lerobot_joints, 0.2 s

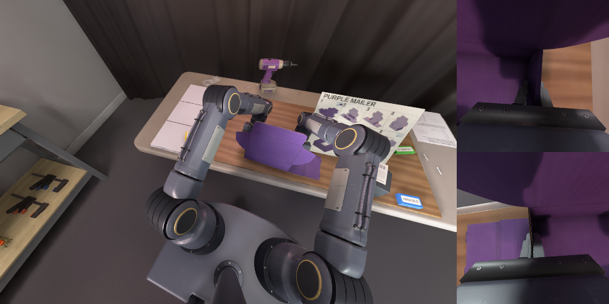R joints -7 74 -1 56 -16 82 15, 520 -112 37, -46 -3 -89, -6 100 0, 2. L joints -9 71 -3 60 -17 77 22, 526 114 45, -39 6 -92, -2 100 8, 20. Torso joints 502. Base. Camera 36 27 761, 48 21 -85, 39 -92 0
{"right_j1.pos": -6.8, "right_j2.pos": 73.9, "right_j3.pos": -0.7, "right_j4.pos": 55.7, "right_j5.pos": -15.8, "right_j6.pos": 81.8, "right_j7.pos": 14.7, "right_grip.pos": 2, "left_j1.pos": -8.9, "left_j2.pos": 71.1, "left_j3.pos": -2.6, "left_j4.pos": 59.5, "left_j5.pos": -16.6, "left_j6.pos": 77.2, "left_j7.pos": 21.6, "left_grip.pos": 18, "t1.pos": 502.3, "forward.pos": 0.0, "left.pos": 0.0, "turn_left.pos": 0.0}

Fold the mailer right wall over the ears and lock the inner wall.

{"right_j1.pos": -6.8, "right_j2.pos": 74.6, "right_j3.pos": -0.4, "right_j4.pos": 54.8, "right_j5.pos": -15.3, "right_j6.pos": 82.6, "right_j7.pos": 15.0, "right_grip.pos": 0, "left_j1.pos": -8.6, "left_j2.pos": 71.7, "left_j3.pos": -2.7, "left_j4.pos": 59.5, "left_j5.pos": -16.6, "left_j6.pos": 78.4, "left_j7.pos": 21.0, "left_grip.pos": 9, "t1.pos": 501.5, "forward.pos": 0.0, "left.pos": 0.0, "turn_left.pos": 0.0}
